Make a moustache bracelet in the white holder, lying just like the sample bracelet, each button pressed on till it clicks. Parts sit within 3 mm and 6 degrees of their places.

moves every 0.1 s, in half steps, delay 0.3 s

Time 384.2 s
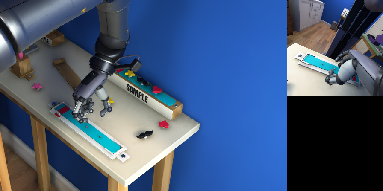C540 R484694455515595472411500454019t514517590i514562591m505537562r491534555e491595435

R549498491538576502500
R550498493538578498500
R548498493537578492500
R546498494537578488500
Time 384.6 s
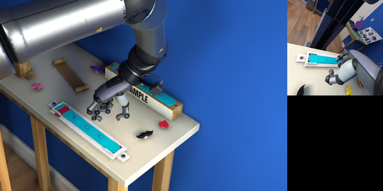C540 R493694455501599490400501497019t514517590i514561591m505537562r491534555e501594416

R544498494535576485500
R544498494532576481500
R544500496530574477500
R542504496528572475500
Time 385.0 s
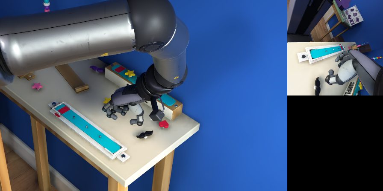C540 R502694454505599511409500541019t514517590i514561591m505537562r491534555e506594396

R536510499522564476500
R528516497516552480500
R520520500511538485500
R512522499
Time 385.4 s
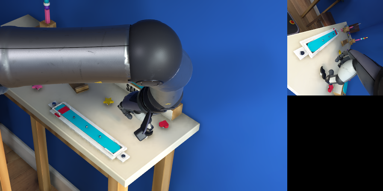C540 R510694454524595521434500575019t514517590i514561591m505537562r491534555e506597380

R506518499503510494500
R502512500502504498500
hold
R498500500
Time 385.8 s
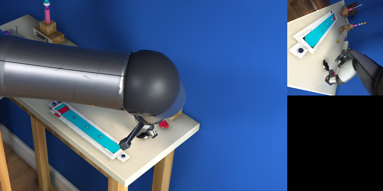C540 R513698454536591520451500587019t514517590i514561591m505537562r491534555e506603375

hold
hold
hold
hold
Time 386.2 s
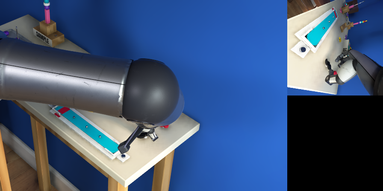C540 R514699453536591521452499588019t514517590i514561591m505537562r491534555e506604375

R496498502
hold
hold
hold
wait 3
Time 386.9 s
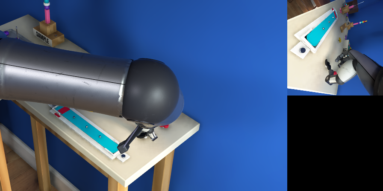C540 R513699454536591521452499588019t514517590i514561591m505537562r491534555e506604375

hold
R500510500t500505500i500496500
R500520500
R500524500
R500520500t500501500r500500499
R498512502i500499500r501500500
Rt500499500i500498500r501500500
Rt500502499i501495499m500500498r500500498
